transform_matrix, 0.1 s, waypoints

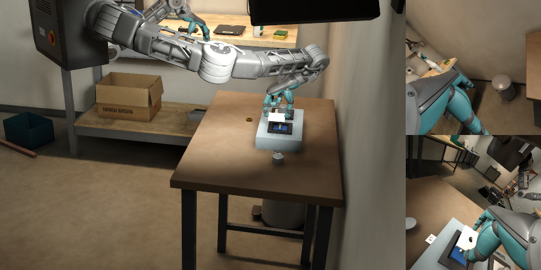R 504 -482 103, 0 1 -100, -71 71 1, 33, tips 14 14 125, 15 80 126, 6 44 68, -10 42 60. L 632 188 187, 0 0 -100, -100 0 0, 96, tips 15 12 123, 21 -106 124, 4 -106 125, -13 -107 122. Base. Camera -580 -1599 740, 52 74 -42, 82 -57 1
right matrix: -0.707 -0.707 0.000 0.504 -0.707 0.707 0.008 -0.482 -0.005 0.006 -1.000 0.103; gripper: 0.033; thumb: 0.014 0.014 0.125; index: 0.015 0.080 0.126; middle: 0.006 0.044 0.068; ring: -0.010 0.042 0.060
left matrix: 0.000 -1.000 0.001 0.632 -1.000 0.000 0.001 0.188 -0.001 -0.001 -1.000 0.187; gripper: 0.096; thumb: 0.015 0.012 0.123; index: 0.021 -0.106 0.124; middle: 0.004 -0.106 0.125; ring: -0.013 -0.107 0.122
base: 0.000 0.000 0.000

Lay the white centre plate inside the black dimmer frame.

right matrix: -0.710 -0.704 0.004 0.515 -0.704 0.710 0.001 -0.489 -0.003 -0.002 -1.000 0.099; gripper: 0.026; thumb: 0.014 0.018 0.125; index: 0.015 0.076 0.125
left matrix: 0.000 -1.000 0.000 0.632 -1.000 0.000 0.000 0.188 0.000 0.000 -1.000 0.187
base: 0.000 0.000 0.001
